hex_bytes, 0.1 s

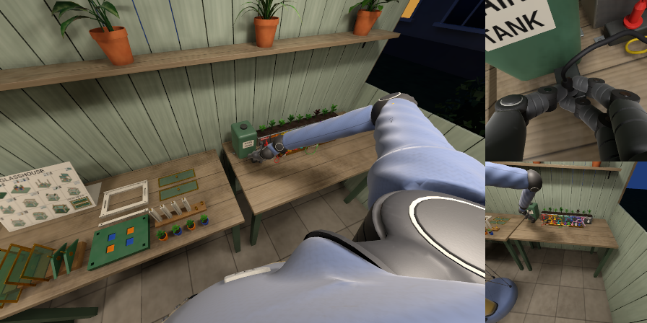R 82 841 782, -22 78 59, 97 21 8, 0, tips 0 -10 174, 15 17 178, -15 0 173. Base. Camera 1735, 0 75 66, 100 0 0

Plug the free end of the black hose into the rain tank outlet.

7FA80580B800800800FFF8008217E18007DB7EE8007E07EE800800800
